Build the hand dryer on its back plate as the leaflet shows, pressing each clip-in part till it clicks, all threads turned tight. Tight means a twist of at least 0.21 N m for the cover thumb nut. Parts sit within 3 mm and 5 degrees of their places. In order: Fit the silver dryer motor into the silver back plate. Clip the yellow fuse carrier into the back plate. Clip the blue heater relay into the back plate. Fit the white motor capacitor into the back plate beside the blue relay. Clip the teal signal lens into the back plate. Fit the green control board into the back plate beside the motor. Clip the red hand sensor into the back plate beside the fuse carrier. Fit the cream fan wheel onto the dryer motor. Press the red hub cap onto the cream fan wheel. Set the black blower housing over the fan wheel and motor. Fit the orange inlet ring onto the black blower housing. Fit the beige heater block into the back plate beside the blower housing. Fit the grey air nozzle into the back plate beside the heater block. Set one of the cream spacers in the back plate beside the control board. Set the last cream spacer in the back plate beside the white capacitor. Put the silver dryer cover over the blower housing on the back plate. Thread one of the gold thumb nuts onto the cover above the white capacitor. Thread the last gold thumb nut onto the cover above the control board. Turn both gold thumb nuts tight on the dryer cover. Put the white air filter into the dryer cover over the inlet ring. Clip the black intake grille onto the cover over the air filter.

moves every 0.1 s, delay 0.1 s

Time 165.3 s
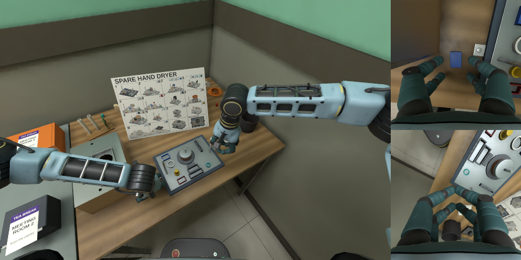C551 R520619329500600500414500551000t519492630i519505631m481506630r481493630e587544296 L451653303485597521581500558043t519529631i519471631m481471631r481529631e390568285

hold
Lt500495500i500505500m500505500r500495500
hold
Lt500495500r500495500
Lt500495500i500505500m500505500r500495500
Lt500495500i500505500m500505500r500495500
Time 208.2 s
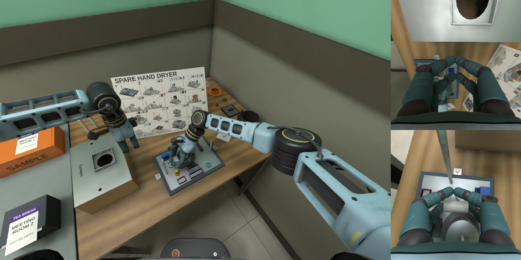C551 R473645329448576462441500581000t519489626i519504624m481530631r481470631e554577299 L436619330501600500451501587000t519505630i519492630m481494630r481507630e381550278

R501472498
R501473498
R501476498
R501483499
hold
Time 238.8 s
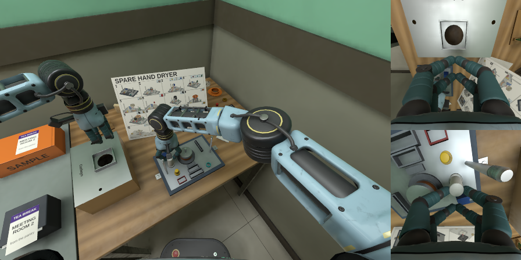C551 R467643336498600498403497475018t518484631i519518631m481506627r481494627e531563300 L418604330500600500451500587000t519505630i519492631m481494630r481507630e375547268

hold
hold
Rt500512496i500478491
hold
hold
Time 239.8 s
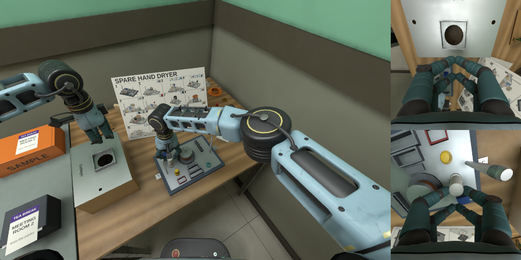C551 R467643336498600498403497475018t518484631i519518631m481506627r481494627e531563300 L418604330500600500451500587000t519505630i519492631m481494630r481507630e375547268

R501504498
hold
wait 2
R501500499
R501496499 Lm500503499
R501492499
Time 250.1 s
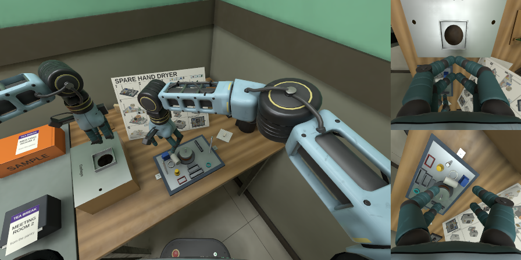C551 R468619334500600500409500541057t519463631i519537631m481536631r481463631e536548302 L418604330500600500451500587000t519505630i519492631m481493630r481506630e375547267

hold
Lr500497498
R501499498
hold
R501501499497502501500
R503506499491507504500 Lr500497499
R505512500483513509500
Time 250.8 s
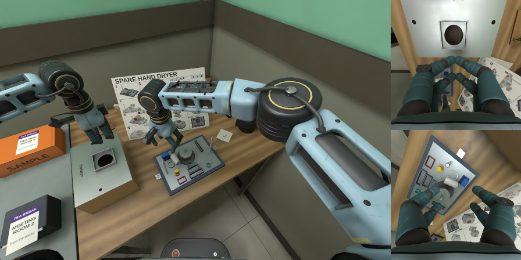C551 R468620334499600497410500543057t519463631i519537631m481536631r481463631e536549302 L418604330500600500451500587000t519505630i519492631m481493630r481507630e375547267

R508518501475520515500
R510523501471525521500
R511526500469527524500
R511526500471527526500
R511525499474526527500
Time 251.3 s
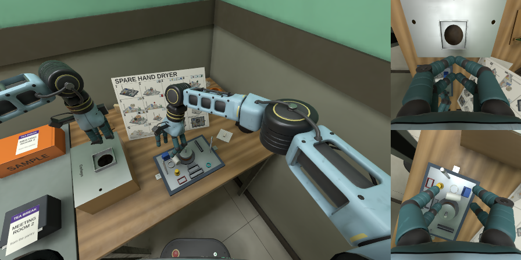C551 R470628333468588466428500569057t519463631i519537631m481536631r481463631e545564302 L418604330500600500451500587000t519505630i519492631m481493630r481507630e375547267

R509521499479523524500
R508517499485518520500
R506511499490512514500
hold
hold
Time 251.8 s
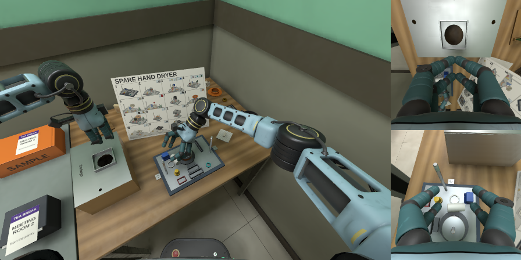C551 R472634334438568460446500584057t519463631i519537631m481536631r481463631e554576299 L418604330500600500451500587000t519505630i519492631m481493630r481507630e374547267

hold
hold
hold
R501508498
R501517498
R500525497 Lm500504498r500496498
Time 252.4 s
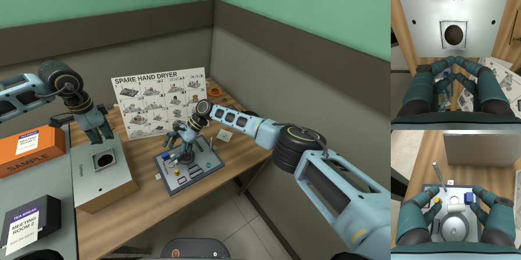C551 R472636334437567460447500585057t519463631i519537631m481536631r481463631e554578299 L418604330500600500451500587000t519505630i519492631m481493630r481507630e375547267

R500528498
R500526498 Lm500504499r500496499
R500522498
R501514498501500501500
hold
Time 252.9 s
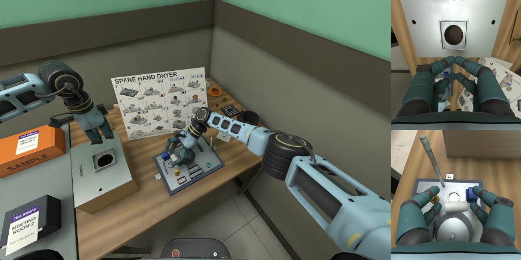C551 R471646333437567460447500585057t519463631i519537631m481536631r481463631e548582297 L418604330500600500451500587000t519505630i519492631m481494631r481507631e375547267

Lm500504498
hold
hold
Rt500506500i500494500m500494500r500506500
Rt500512500i500488500m500488500r500512500
Rt500512500i500488500m500488500r500512500
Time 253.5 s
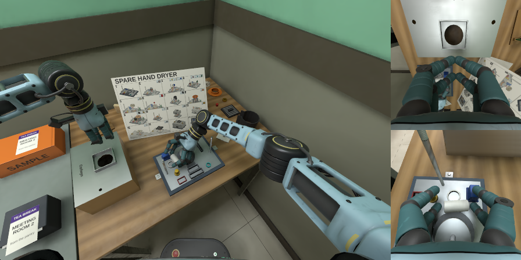C551 R471647333437567460447499585052t519466631i519535631m481534631r481465631e548582296 L418604330500600500451500587000t519505630i519492631m481494630r481507631e375547267

Rt500512500i500488500m500496500
Rt500506500i500489500m500501500r500499500
Rt500506500i500495500
Ri500495500
Rt500504498i500495498m500491498r500509498 Lm500503498
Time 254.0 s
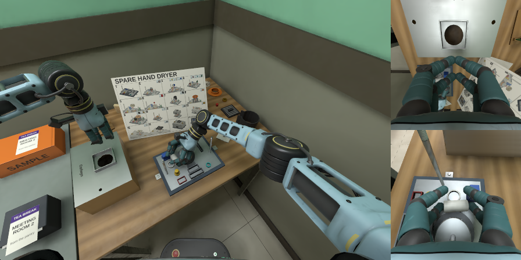C551 R471647333437567460447499585023t519480631i519520631m481533632r481467632e548582296 L418604330500600500451500587000t519505630i519492631m481494630r481507631e375547267

Rt500509497i500486495m500482496r500519496
Rt500514494i500479491m500473492r500528492 Lr500497498
Rt500513495i500481491m500472492r500529491
Rt500507496i500488494m500472491
Rt500501499i500497498m500476493r500524493
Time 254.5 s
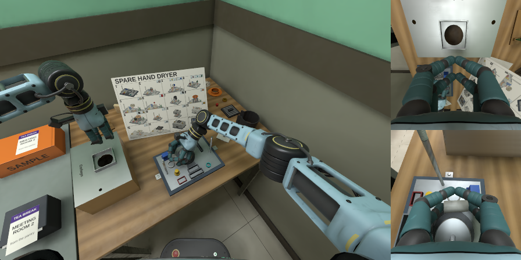C551 R471647333437567460447499585000t519492627i519504625m481530631r481470631e548582296 L418604330500600500451500587000t519505630i519492631m481493630r481507630e375547267

Rt500495502i500506503m500487498r500514497
Rt500490504i500514505m500495499r500505499
Rt500492503i500512504
Rt500501500i500500499m500485497r500515497
Rt500511496i500486494m500475493r500526493
Rt500513495i500482492m500472492r500529491
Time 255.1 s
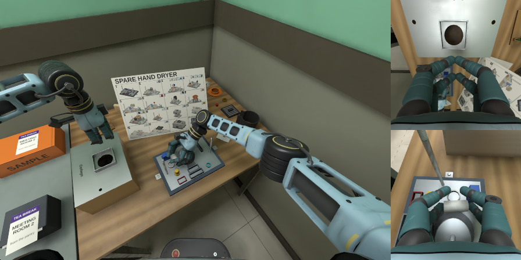C551 R471647333437567460447499585010t519486629i519513628m481531631r481469631e548582296 L418604330500600500451500587000t519505630i519492631m481493630r481507630e375547267

Rt500508496i500487494m500472491
Rt500501499i500496498m500476493r500524493
Rt500495502i500506503m500487497r500514497
Rt500490503i500514505m500495499r500505499
hold
Rt500501500i500500499m500485497r500515497
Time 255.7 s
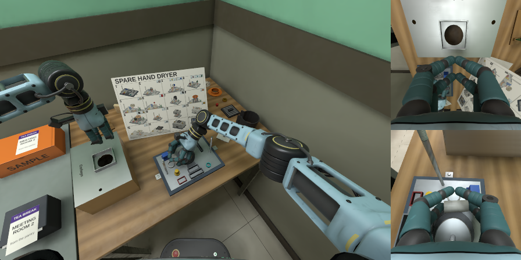C551 R471647333437567460447499585009t519486629i519512628m481532631r481469631e548582296 L418604330500600500451500587000t519505630i519492631m481493630r481507630e375547267

Rt500511496i500485494m500475493r500525493
Rt500513495i500481491m500472491r500529491
Ri500487494r500528491
Rt500502499i500496498m500476493r500524492
Rt500495502i500507503m500487498r500514497
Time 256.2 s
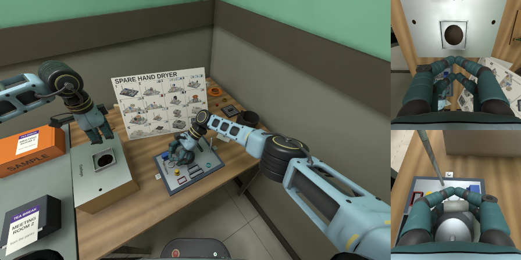C551 R471647333437567460447499585000t519492627i519504625m481530631r481470631e548582296 L418604330500600500451500587000t519505630i519492631m481493630r481507630e375547267

Rt500490504i500514505m500495500r500505499
Rt500491503
Rt500501500i500499500m500485497r500515497
Rt500510496i500485494m500474493r500525493
Rt500513494i500481491m500471491r500528491
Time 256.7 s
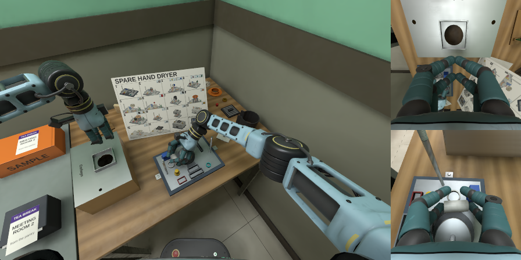C551 R471647333437567460447499585005t519488629i519510628m481531631r481470631e548582296 L418604330500600500451500587000t519505630i519492631m481493630r481507630e375547267

Rt500508496i500487493m500472491r500528491
Rt500502499i500497498m500476493r500524493
Rt500495502i500507503m500487497r500514497
Rt500490504i500514505m500495499r500505499
Rm500495499
Rt499500500i500501500m500485497r500515497
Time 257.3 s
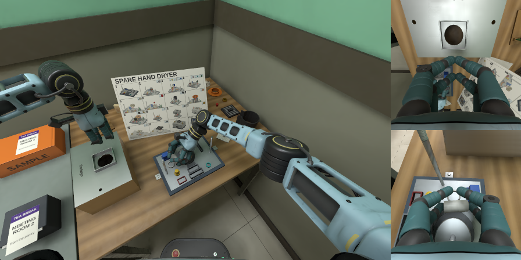C551 R471647333437567460447499585013t519484630i519514629m481532631r481469631e548582296 L418604330500600500451500587000t519505630i519492631m481493630r481507630e375547267

Rt500511496i500485494m500475493r500525493
Rt500513494i500481491m500472491r500529491
Rt500509496i500486493r500528491
Rt500504498i500493496
Rt500498501i500502501m500482496r500519495
Rt500491504i500512505m500493499r500508499
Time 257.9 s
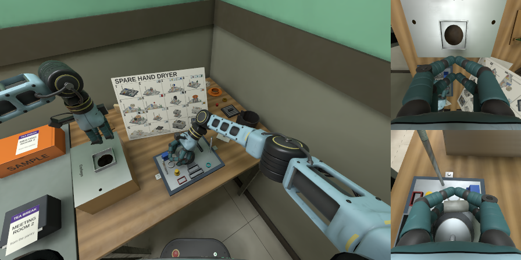C551 R471647333437567460447499585000t519492627i519504625m481530631r481470631e548582296 L418604330500600500451500587000t519505630i519492631m481493630r481507630e375547267

Rt500490503i500514505m500495499r500505499
Rt500495501i500508502m500491498r500510498
Rt500506497i500493496m500480495r500520494
Rt500513495i500481492m500472492r500529491
Rr500528491
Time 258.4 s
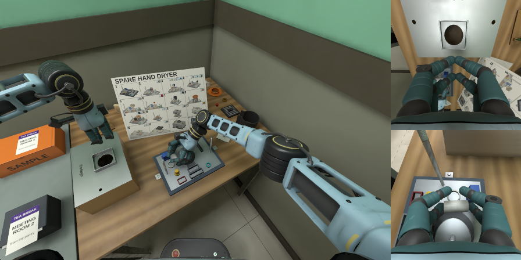C551 R471647333437567460447499585001t519490627i519507626m481531631r481470631e548582296 L418604330500600500451500587000t519505630i519492631m481493630r481507630e375547267

Rt500506498i500490496m500472491
Rt500501500i500498499m500476493r500524493
Rt500495502i500507503m500487497r500513497
Rt500490503i500514505m500495499r500505499
Rt500491503
Rt500501500i500499500m500484497r500516497
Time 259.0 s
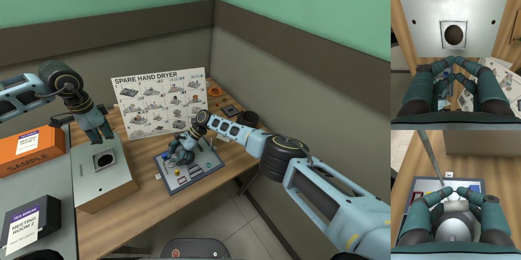C551 R471647333437567460447499585014t519484629i519514629m481532631r481469631e548582296 L418604330500600500451500587000t519505630i519492631m481493630r481507630e375547267

Rt500511496i500485493m500474493r500526493
Rt500513494i500481491m500472491r500528491
R501496499t500509496i500487493
R501489499499500500500t500503499i500495498m500474492r500525492
R501482499t500496502i500505503m500485497r500515497e508490506
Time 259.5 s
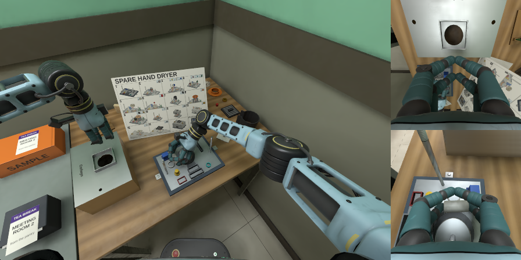C551 R471646333437567460447500585000t519492626i519504625m481531631r481470631e548582297 L418604330500600500451500587000t519505630i519492631m481493630r481507630e375547267

R501476498t500490503i500514505m500495499r500505499
R502475498t500491503
R501475498500500500500t500498501i500503501m500487498r500513498
R501480498t500509497i500488495m500477494r500523494
R501487498t500513495i500481492m500472492r500528491
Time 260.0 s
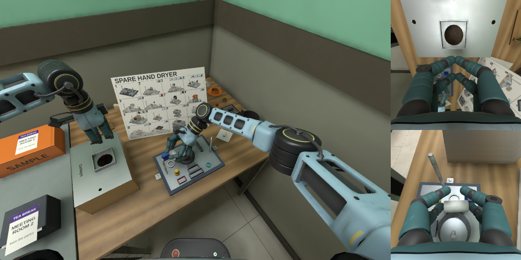C551 R471637333437567460447500585008t519487629i519512628m481531631r481470631e554577299 L418604330500600500451500587000t519505630i519492631m481493630r481507630e375547267

Ri500485493r500528491
Rt500505498i500492496
Rt500500501i500499500m500480495r500521494
Rt500493502i500510503m500490498r500510498
Rt500490503i500514504m500495499r500505499
Rt500494502i500510503m500492499r500509498
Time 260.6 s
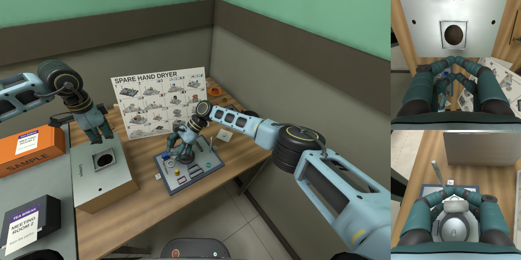C551 R471635333437567460447500585003t519488628i519508627m481531631r481469631e554576299 L418604330500600500451500587000t519505630i519492631m481493630r481507630e375547267

Rt500504498i500495498m500481495r500519495
Rt500513495i500482492m500472492r500529491
Rr500528491
Ri500489495
Rt500499501i500501501m500481495r500520495
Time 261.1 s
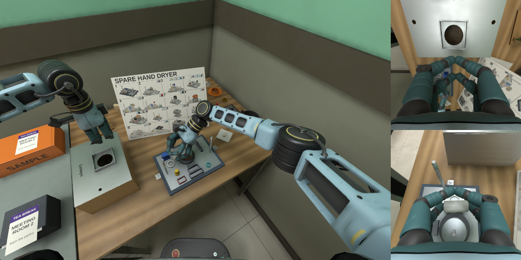C551 R471635333437567460447500585000t519492626i519504625m481530631r481470631e554577299 L418604330500600500451500587000t519505630i519492631m481493630r481507630e375547267

Rt500492503i500511504m500491498r500509498
Rt500490504i500514505m500495500r500505500
Rt500494502i500509503m500492499r500508499
Rt500504498i500494498m500481496r500519496
Rt500513494i500481491m500472491r500529490
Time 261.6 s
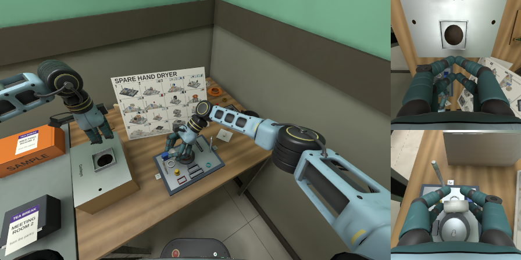C551 R471635333437567460447500585012t519485629i519514629m481531631r481469631e554577299 L418604330500600500451500587000t519505630i519492631m481493630r481507630e375547267

R506493499501500499500i500482492m500472491r500528491
R515484501502501497500t500507497i500489495
R531474503504502494500t500501500i500498499m500476493r500524493
R548469505506504491500t500495502i500507503m500487497r500513497
R561466506507505489500t500490504i500514505m500495499r500505499e557467499
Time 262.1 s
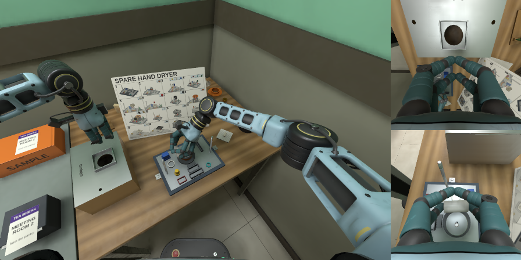C551 R479629334440571464448500586000t519491627i519505626m481531631r481470631e564572300 L418604330500600500451500587000t519505630i519492631m481493630r481507630e375547267

R568466507507505487500
R571467507507505486500t500501500i500501500m500485497r500515497
R572470508507505485500t500511496i500485494m500475493r500525493
R573480508507506485500t500513494i500481491m500472491r500528491
R573495509507506484500t500509496i500486493e537479483
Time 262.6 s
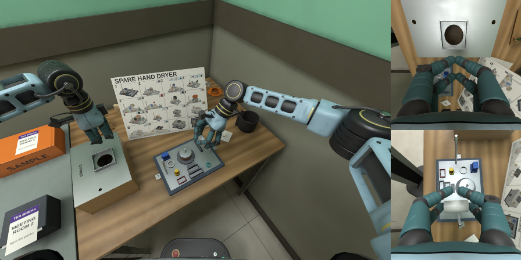C551 R506618338452584476455499589000t519492627i519505625m481531631r481470631e585559296 L418604330500600500451500587000t519505630i519492631m481493630r481507630e374547267

R572513508507506485500t500502499i500496498m500476493r500524493
R569529508506505485500t500494502i500507503m500487498r500513497
R564541507505505486500t500490504i500514505m500495500r500505499
R560549507505504487500
R556552506505504487500t500501500i500501500m500485497r500515497
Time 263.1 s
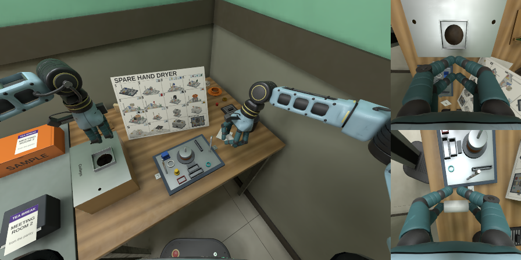C551 R533628342468594487462500593014t519484630i519514629m481532631r481469631e596557290 L418603330500600500451500587000t519505630i519492631m481493630r481507630e374547267

R552552506504504488500t500511496i500485494m500475493r500525493e505512493
R543547504504503490500t500513494i500481491m500471491r500528491e501510497
R533539503503503492500i500486493m500472491
R520528501t500501499i500496498m500476493r500524493
R511515500t500494502i500507503m500487497r500513497
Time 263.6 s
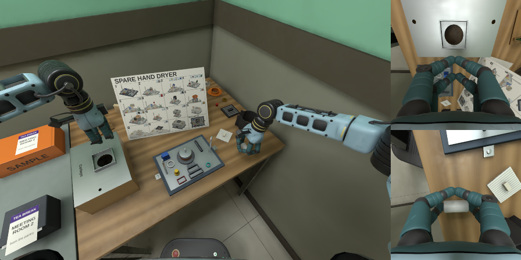C551 R549647344479598492466500594000t519492626i519504625m481531631r481470631e597562288 L418604330500600500451500587000t519505630i519492631m481493630r481507630e374547267

R504506499t500490504i500514505m500495499r500505499
hold
Rt500501500i500501500m500485497r500515497
Rt500511496i500485494m500475493r500525493
Rt500513494i500481491m500472491r500528491
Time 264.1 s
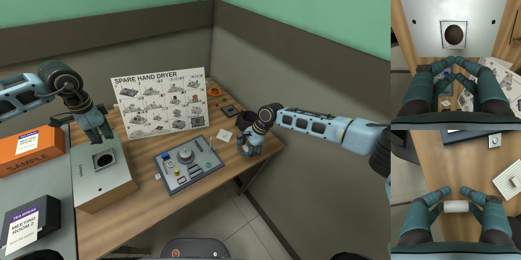C551 R550648344480598493467500594006t519488628i519511628m481531631r481470631e597563288 L418604330500600500451500587000t519505630i519492631m481493630r481507630e374547267

Rt500509496i500486493
Rt500504498i500493496
R499499500t500497501i500502501m500482495r500519495
Rt500491504i500512505m500492499r500508499
Rt500490503i500514505m500495499r500505499
Rt500495502i500508503m500491499r500509498
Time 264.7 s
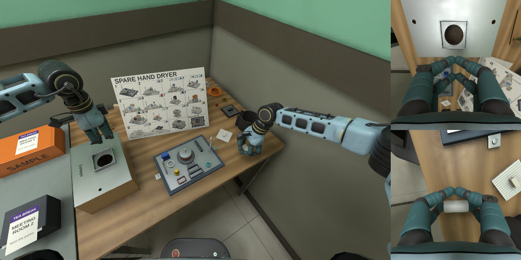C551 R550648344480598493467500594006t519487629i519509627m481531631r481470631e597563288 L418604330500600500451500587000t519505630i519492631m481493630r481507630e374547267

Rt500506498i500493497m500480496r500520495
Rt500514495i500481492m500472492r500529491
Rt500512495m500472491r500528491
Rt500506497i500490495
R500500498t500500499i500498499m500478494r500523494
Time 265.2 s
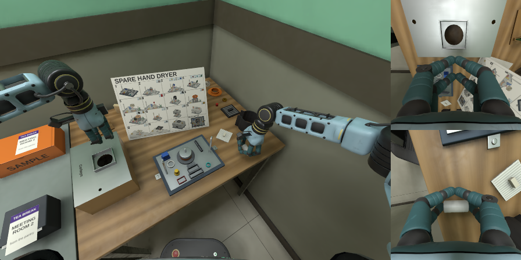C551 R550648344480598493467500594000t519492627i519504625m481530631r481470631e597563288 L418604330500600500451500587000t519505630i519492631m481493630r481507630e374547267

R500502498t500494503i500508503m500488498r500512498
R501504499t500490504i500514505m500495499r500505499
R501506499
R501507499t500501500i500500499m500485497r500515497
R500508499t500511495i500485493m500475493r500525492
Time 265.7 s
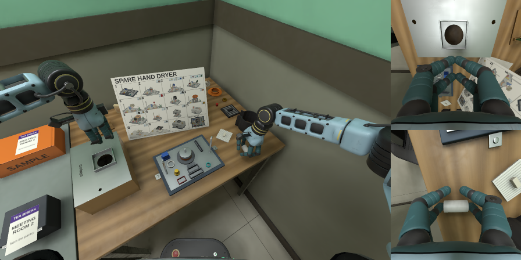C551 R550650344480598493467500594015t519484630i519515629m481531631r481469631e596564288 L418604330500600500451500587000t519505630i519492631m481493630r481507630e374547267

R500508499t500513494i500481491m500472491r500529491
R500507499i500486494r500528491
R500507499t500503499i500495498m500475492r500526492
R500507499t500496502i500505503m500485497r500516497
R500506499t500490504i500514505m500496499r500505499
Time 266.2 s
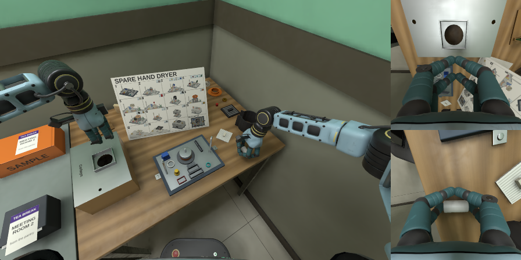C551 R550653344480598493467500594000t519491627i519505625m481530631r481470631e595566288 L418604330500600500451500587000t519505630i519492631m481493630r481507630e374547267

R500499499
R501499499t500500499i500501500m500485497r500517496
Rt500510495i500486493m500475493r500527492
Rt500513495i500481492m500472492r500529491
Rt500508497i500487494r500528491
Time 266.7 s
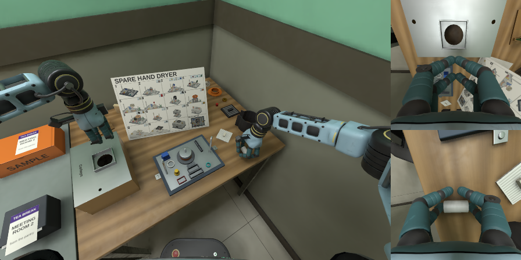C551 R550653344480598493467500594000t519492626i519505625m481530631r481470631e595566288 L418604330500600500451500587000t519505630i519492631m481493630r481507630e374547267

Ri500493497
Rt500503499i500495498m500474492r500527492
R500499499t500496502i500504502m500484497r500517496
Rt500490504i500514505m500495500r500506499
Rr500505499
Rt500495501i500508502m500492498r500508498
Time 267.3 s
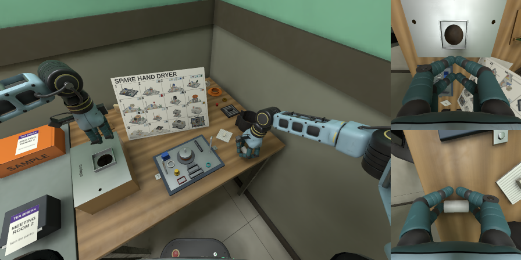C551 R550653344480598493467500594013t519484630i519513629m481532631r481470631e595566288 L418604330500600500451500587000t519505630i519492631m481493630r481507630e374547267

Rt500494501i500508502m500495499r500504499
Rt500485501i500516502m500502500r500497500
Rt500479501i500522502m500507500r500492500
Rt500483500i500519501m500508500r500491500
Rr500493500
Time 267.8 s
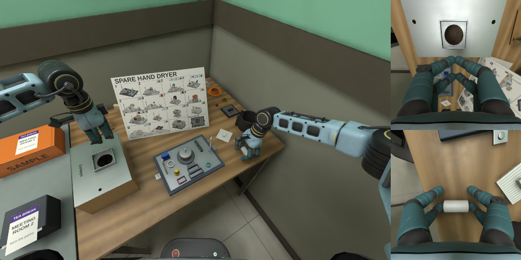C551 R550653344480598493467500594053t519464631i519534631m481536631r481464631e596566288 L418604330500600500451500587000t519505630i519492631m481493630r481507630e374547267

Rm500503500r500497500
hold
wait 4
R501498499
hold
R500496499500499500500
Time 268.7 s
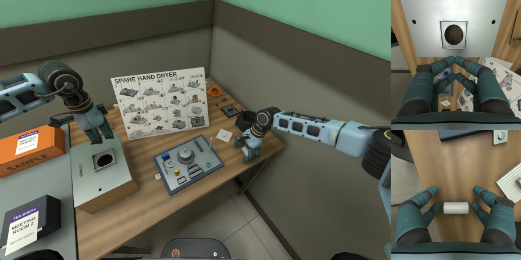C551 R550653344480598493467500594062t519461631i519539631m481539631r481461631e596565288 L418604330500600500451500587000t519505630i519492631m481493630r481507630e374547267

R500488499500495499500
R500479500501488498500
R501477502502477497500
R501480504503466496500
R501487505503457496500
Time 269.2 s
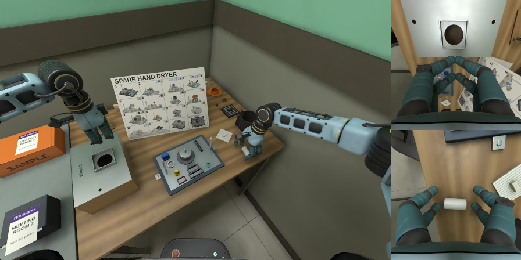C551 R550647345484598491453500588062t519461631i519539631m481539631r481461631e595563289 L418604330500600500451500587000t519505630i519492631m481493630r481507630e374547267

R502491506504452495500e487494510
R502494506505449495500e488495509
R502496505506448496500e491494507
R502496506507448497500e494495505
R502497505507448498500
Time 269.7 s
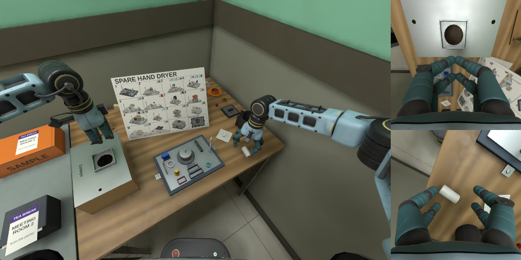C551 R551644347496600491408500540062t519461631i519539631m481539631r481461631e592561292 L418604330500600500451500587000t519505630i519492631m481493630r481507630e374547267

R503497505507450499500
R503497505506454500500
R503497504505462500500
R502498502504471500500
R501498501502482500500
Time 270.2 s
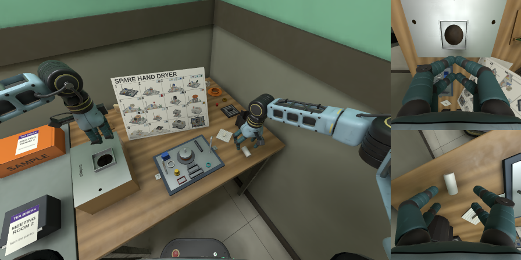C551 R552643350500600499403500478062t519461631i519539631m481539631r481461631e593560292 L418604330500600500451500587000t519505630i519492631m481493630r481507630e374547267

hold
hold
hold
hold
Rt500506500i500494500m500494500r500506500
Rt500505500r500507500
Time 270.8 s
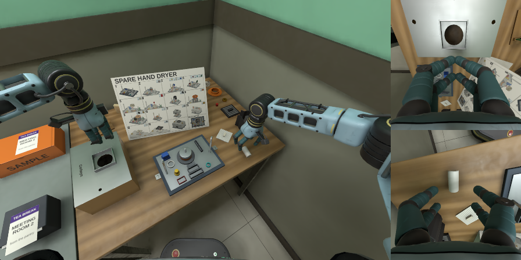C551 R552643350500600500406500467062t519461631i519539631m481539631r481461631e593560291 L418604330500600500451500587000t519505630i519492631m481493630r481507630e374547267

Rt500519497i500471494m500471494r500529494
Rt500505500i500495500m500495500r500505500
Ri500498500m500498500r500502500
Rt500497502
Rr500497501
